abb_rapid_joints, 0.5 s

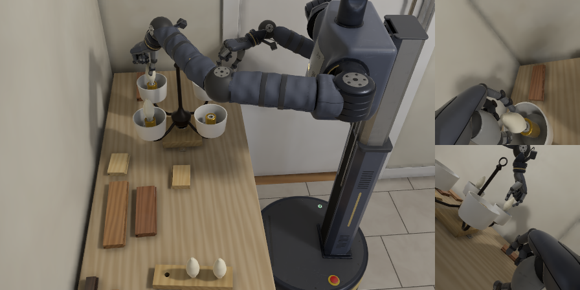R joints -29 24 35 131 79 -55 -41, 393 -324 962, 47 24 -85, 76 38 53, 32, tips 15 14 124, 15 79 126, 6 44 74, -10 40 66, -21 39 60. L joints 89 -4 -84 52 75 -59 16, 653 -147 1067, 0 0 -100, -74 67 0, 13, tips 2 -28 124, 28 -67 125, 6 -45 70, -10 -42 61, -22 -41 56. Torso joints 740. Base. Camera 390 1093 1894, 2 -72 -69, -100 -2 0
T_ROB_R: MoveAbsJ [-29.1,23.5,35.0,130.6,78.6,-54.9,-40.8], vmax, fine, tool0;
T_ROB_R: g_MoveTo 32.1;
T_ROB_R: Set_thumb [15.2,14.4,124.1];
T_ROB_R: Set_index [15.3,79.4,125.5];
T_ROB_R: Set_middle [6.3,43.6,74.4];
T_ROB_R: Set_ring [-9.9,40.4,66.0];
T_ROB_R: Set_little [-21.5,39.3,59.7];
T_ROB_L: MoveAbsJ [89.3,-4.3,-83.6,52.4,75.5,-58.9,16.3], vmax, fine, tool0;
T_ROB_L: g_MoveTo 13.0;
T_ROB_L: Set_thumb [1.8,-28.1,124.2];
T_ROB_L: Set_index [27.7,-66.7,125.3];
T_ROB_L: Set_middle [6.3,-45.3,69.6];
T_ROB_L: Set_ring [-10.1,-42.2,61.2];
T_ROB_L: Set_little [-21.8,-40.9,55.6];
Set_torso [740.2];
Set_base [0.0,0.0,0.0];

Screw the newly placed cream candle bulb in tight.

T_ROB_R: Set_thumb [15.4,14.3,124.1];
T_ROB_R: Set_middle [6.1,43.5,74.6];
T_ROB_R: Set_ring [-10.0,40.2,65.5];
T_ROB_R: Set_little [-21.1,39.6,59.6];
T_ROB_L: g_MoveTo 0.0;
T_ROB_L: Set_thumb [14.7,-42.2,119.7];
T_ROB_L: Set_index [17.7,-51.8,120.8];
T_ROB_L: Set_middle [6.3,-45.3,69.7];
T_ROB_L: Set_ring [-10.1,-42.2,60.8];
T_ROB_L: Set_little [-21.1,-41.0,54.8];
Set_base [-0.1,0.0,0.0];
